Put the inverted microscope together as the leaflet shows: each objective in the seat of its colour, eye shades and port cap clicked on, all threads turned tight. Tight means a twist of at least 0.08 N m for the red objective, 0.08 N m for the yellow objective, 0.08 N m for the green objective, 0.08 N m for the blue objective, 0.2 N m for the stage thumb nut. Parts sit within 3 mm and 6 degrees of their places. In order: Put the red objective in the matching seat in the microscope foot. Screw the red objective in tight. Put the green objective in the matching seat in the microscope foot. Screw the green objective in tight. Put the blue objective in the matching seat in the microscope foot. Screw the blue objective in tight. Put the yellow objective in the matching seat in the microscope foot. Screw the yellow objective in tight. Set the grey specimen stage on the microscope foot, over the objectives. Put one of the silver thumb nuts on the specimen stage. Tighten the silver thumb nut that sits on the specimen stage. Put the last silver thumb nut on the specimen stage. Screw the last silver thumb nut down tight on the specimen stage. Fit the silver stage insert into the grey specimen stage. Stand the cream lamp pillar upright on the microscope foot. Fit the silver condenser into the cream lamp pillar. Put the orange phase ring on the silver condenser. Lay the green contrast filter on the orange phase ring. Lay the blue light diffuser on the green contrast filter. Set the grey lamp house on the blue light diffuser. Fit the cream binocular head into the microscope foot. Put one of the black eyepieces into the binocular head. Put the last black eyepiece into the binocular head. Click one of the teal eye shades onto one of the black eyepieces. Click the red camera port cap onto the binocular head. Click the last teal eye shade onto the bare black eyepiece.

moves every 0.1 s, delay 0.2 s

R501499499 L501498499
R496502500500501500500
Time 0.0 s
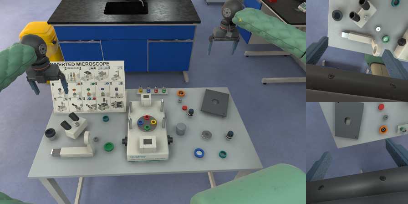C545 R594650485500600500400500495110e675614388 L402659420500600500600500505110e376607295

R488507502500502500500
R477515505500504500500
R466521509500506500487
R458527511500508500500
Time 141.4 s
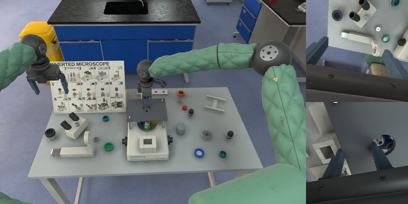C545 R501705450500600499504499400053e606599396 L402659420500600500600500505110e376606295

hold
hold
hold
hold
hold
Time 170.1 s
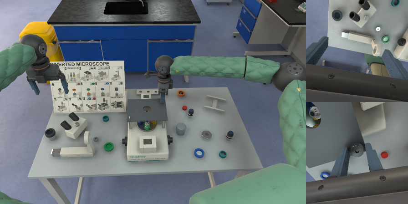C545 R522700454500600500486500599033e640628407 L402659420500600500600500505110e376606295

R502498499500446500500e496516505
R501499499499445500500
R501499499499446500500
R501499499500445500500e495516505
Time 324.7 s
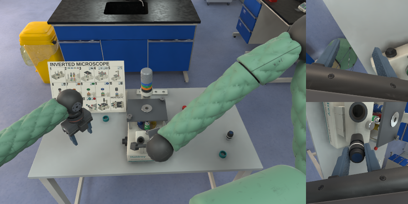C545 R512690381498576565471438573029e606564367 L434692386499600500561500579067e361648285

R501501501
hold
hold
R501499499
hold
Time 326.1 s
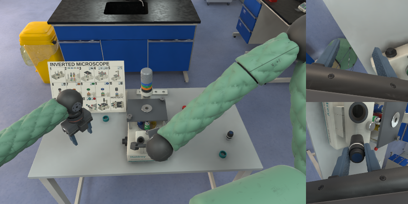C545 R512691382498576565471438573029e605565367 L434692386499600500561500579067e361648285

hold
R502496497
R502490492
R502483486
R505477481499501501500
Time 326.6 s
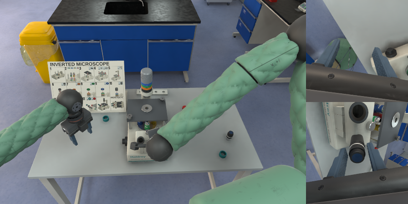C545 R512690381498576565471438573041e606564366 L434693386500600500561500579067e361648285

R511474481498502502500e517490489
R526479491497505503500
R541487503495507505500
R553497515492511508500e567514513
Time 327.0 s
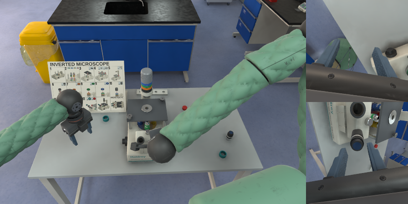C545 R515681374497577564474438574041e615559361 L434692386500600500561500579067e361648285

R558504523490514509503e572521514
R559509526489516510500e574527513
R556510526488518510500e571530511
R555512526487520509500e569534508
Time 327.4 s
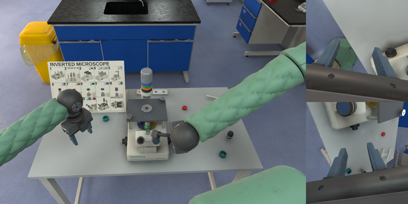C545 R537681381498584554494446584044e647567364 L435692386499600500561500579067e361648285

R556514527487522509504e569538505
R556516528487522508500e564539501
R555516528487523508500e559538498
R554517528487523507500e552537496
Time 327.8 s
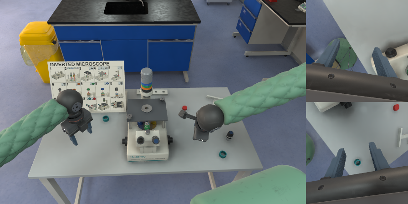C545 R560687392499592538527463589048e677582364 L434693386500600500561500579067e361649285

R553518528487523505500e545536495
R553520528487523503500e539535495
R552522528488521502503e539545499
R550524528490519502500e537549500
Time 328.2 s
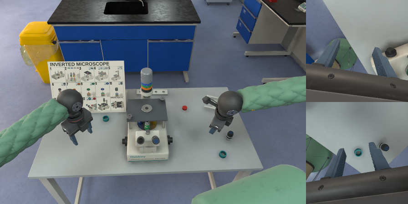C545 R583695404499598520558484580048e699597360 L435692386500600500561500579067e361649285

R548527526491517501500e529543500
R541529522493515500500e525547504
R533530518495512499500e522554508
R521527511497508499500e513541508
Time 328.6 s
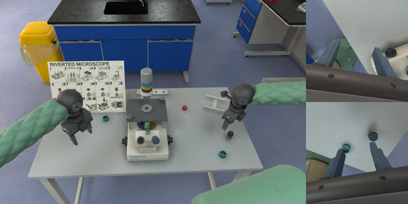C545 R604706415499600505578497563051e714617358 L435692386499600500561500579067e361649285

R512522505498505500500e503522507
R504510501
hold
hold
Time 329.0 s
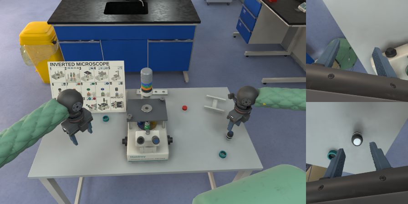C545 R612717419500600500584500554051e718628359 L435692386499600500561500579067e360650284

hold
hold
hold
hold
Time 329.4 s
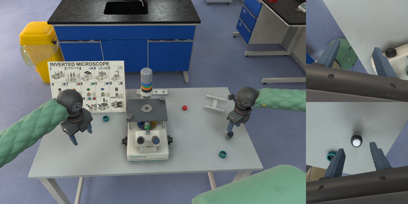C545 R611717419500600501584500554051e718628359 L434692386500600500561500579067e360649285

R501499500
hold
hold
hold
R501509497
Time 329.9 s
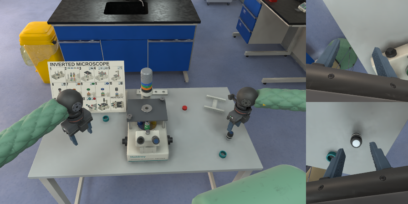C545 R611717419500600501584500554051e718628359 L434692386500600500561500579067e360649284

R501519496
R501526497499500500500
R501527499e497519512
R501524500e500525510
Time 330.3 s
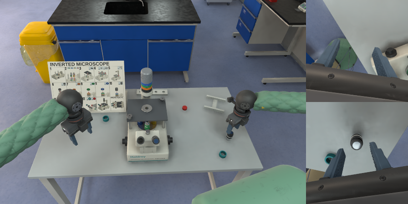C545 R611724418500600500584500554051e718631361 L434692386499600500561500579067e360649284

R501521499e500521508
R501511499
hold
hold
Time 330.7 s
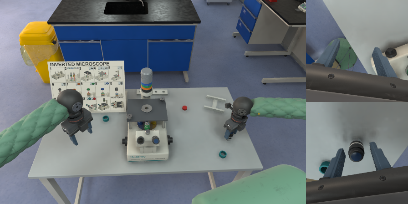C545 R612733419500600499584500554051e718638363 L435692386499600500561500579067e360650284

R501499499501500500467
hold
R501499499500500500500
hold
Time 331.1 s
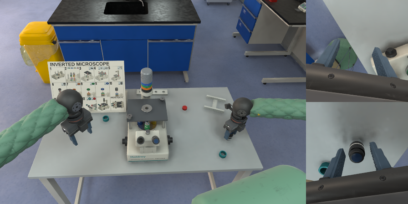C545 R611733418500600500584500554045e718638363 L434692386500600500561500579067e360650284

hold
hold
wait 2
R499489500
R495477501501499500500
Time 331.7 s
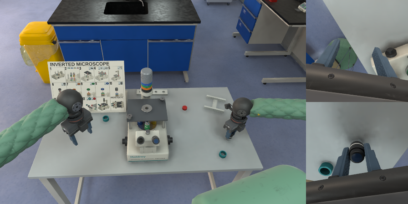C545 R611733418500600500584500554028e718638363 L434692386499600500561500579067e360650284

R482468505503496500500
R468465508504494500500
R455465510505491500500e466476527
R447466510507489500500e459474530
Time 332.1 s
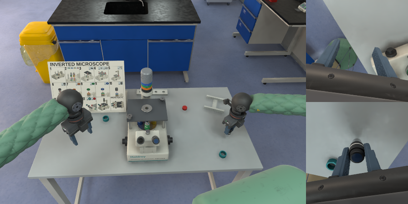C545 R604722421500600503581498558028e714633366 L434692386499600500561500579067e360650284

R444470506508488500500e456476530
R442471502509488500500e453478529
R442472498510487499500e453477526
R442473495510486499500e450478524
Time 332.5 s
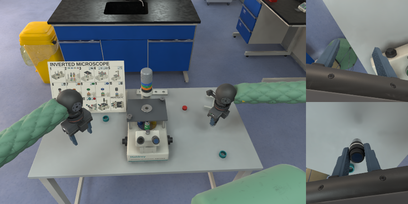C545 R581709425500599514571490570028e697622378 L434693386499600500561500579067e360649285

R441474490511484498500e448477522
R444475486511485497500e447476518
R444475481511485496500e445475516
R446477477511485496500e444475512
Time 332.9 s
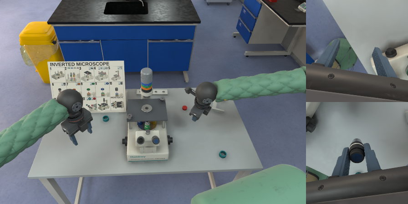C545 R556698422500596529553476581028e676611387 L434693386499600500561500579067e361649285

R447477472512484496500e442474509
R449478468512485495500e440473505
R451479464511486494500e439473501
R454480462510487494500e438474497
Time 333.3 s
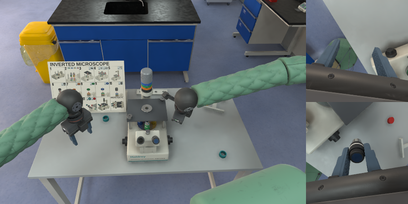C545 R533689412499590544532459585028e653598390 L434692386499600500561500579067e361649285

R456481458510488494500e439475494
R458482454509488494500e437475490
R462486451508489494500
R466489450508491494500
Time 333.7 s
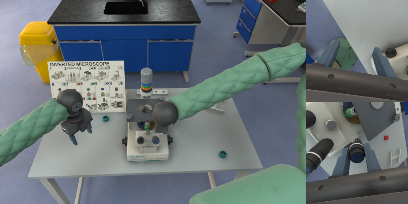C545 R513682395498583556512445582028e628586387 L434693386499600500561500579067e361649285

R470494452507493495500
R475499459505495496500e449489486
R484506475503496498500
R491509489
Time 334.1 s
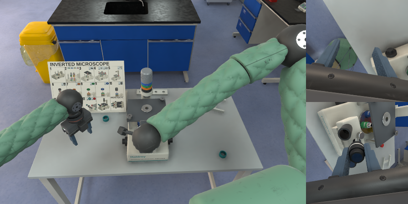C545 R499680377498577563499437577028e605578381 L434693386500600500561500579067e361648285

R498507498
R501502500500500500500
hold
hold
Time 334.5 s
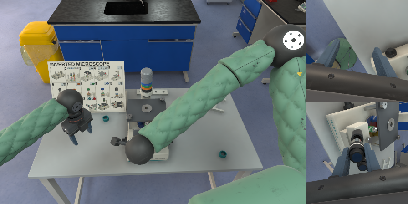C545 R497683374497577564497436577028e600579380 L435693386499600500561500579067e361648285

R500498498
hold
R501498499
hold
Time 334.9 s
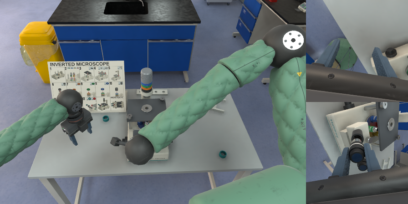C545 R496683374498577564497436577028e599578380 L434692386500600500561500579067e361648285

R501498498
hold
hold
hold
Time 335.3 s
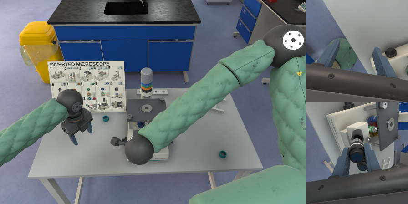C545 R496683374498577564497436577028e599578380 L434692386499600500561500579067e361648285

R501499500
R501501502
R501502503
R501502503
R501502502501500500500
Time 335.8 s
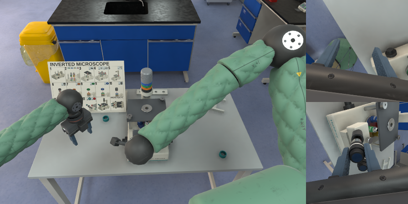C545 R496683375498577564497436577028e599579381 L434692386499600500561500579067e361648285

R501503502
R501503502
R501502503
R501502503
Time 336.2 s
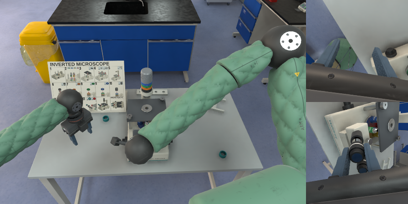C545 R496685376498576565497435576028e599580381 L434692386499600500561500579067e361648285

R501503502
R501503502
R501503502
R501502502
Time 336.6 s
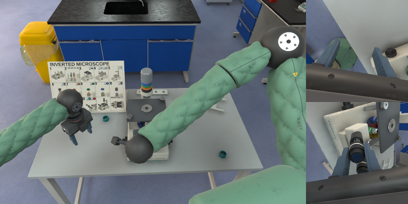C545 R496687378498576565497435576028e599581382 L434692386499600500561500579067e361648285

R501502502
R501502502
R501503503
R501503503
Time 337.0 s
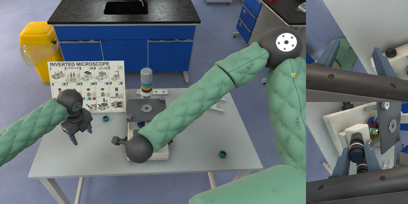C545 R496688379498576565497435576028e598582383 L434692386499600500561500579067e361648285

R501503502
R501502502
R501502502
R501502501
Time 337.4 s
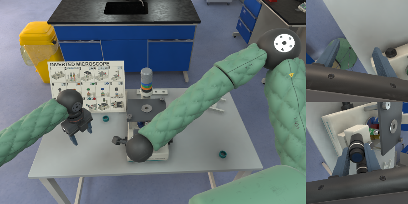C545 R496690381498576565497435576028e598583384 L434692386499600500561500579067e361648285

hold
hold
hold
R501499499
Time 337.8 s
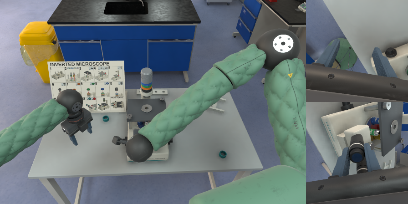C545 R496691381498576565497435576028e598584384 L434692386499600500561500579067e361648285

hold
hold
hold
R501498499
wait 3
R501499498500500500513
hold
hold
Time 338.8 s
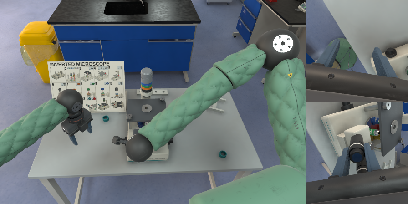C545 R496691381498576565497435576028e598584384 L434692386499600500561500579067e361648285

hold
R502497498
R502491493
R503484487
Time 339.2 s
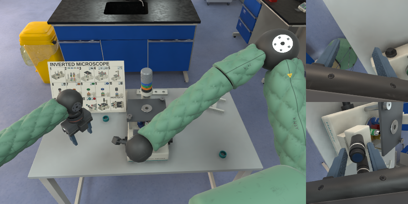C545 R496691381498576565497435576041e598583384 L434692386500600500561500579067e361648285

R505477481499500501500
R511474479498501501500
R526480485497503502500
R541490493495505503500e541500505
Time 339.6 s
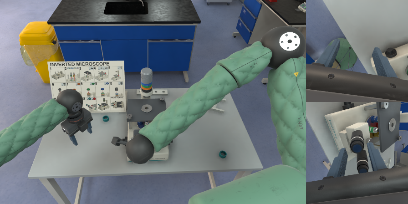C545 R498683374497577564498436577041e602579381 L434692386500600500561500579067e361648285

R554501503492507504500e556508511
R561508509490508505504e567517514
R561514512489510506500e570525515
R560517512489511506507e571530513
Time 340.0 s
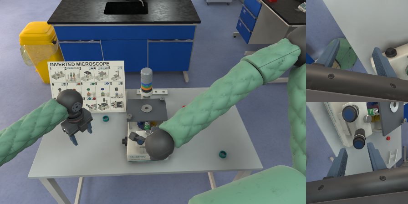C545 R518682374498583556508445583041e625581383 L435692386499600500561500579067e361648285

R559518513488512505500e573534509
R557519514487513505503e573537504
R558521515486514504500e574540500
R558521515486514504500e571540494
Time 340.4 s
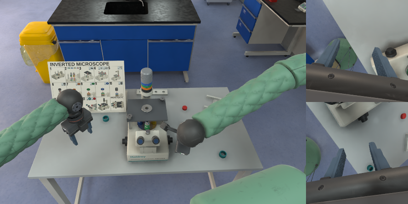C545 R543690379498591541527461588051e658594385 L434693386500600500561500579067e361649285

R558523515486514503500e569541490
R557524515487514503504e565542485
R554526515488513502500e558540482
R553527516489513501500e553539480
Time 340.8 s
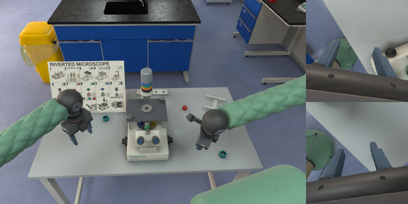C545 R567700385499597522547481586055e688611379 L435692386500600500561500579067e361649285

R552530516489512500500e548539480
R550532515490511500500e541536480
R543534513492509500500e532531483
R533533510494507500500e521526489
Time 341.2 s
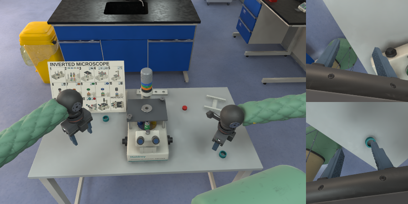C545 R591715392499600505563497578055e709626369 L434692386500600500561500579067e360649284

R519527506497504499500
R510520502499502499500
R504510500500501500500
hold
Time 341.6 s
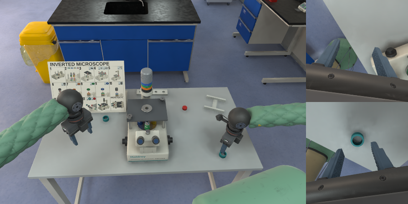C545 R598725394500600500567500574055e715635365 L434692386500600500561500579067e360650284

hold
hold
R500507498
R500516497
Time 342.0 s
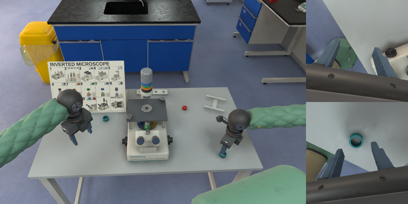C545 R598726394500600500567500574055e716636365 L434692386499600500561500579067e361650285

R500523498
R500523499500500500500e493509511
R501521499
R501516499
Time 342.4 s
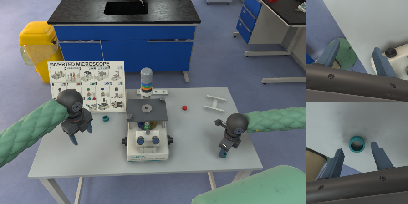C545 R598736394500600500567500574055e714639368 L434692386499600500561500579067e361649285

R501509499
R501502499
R501499499
R501499499500500500467
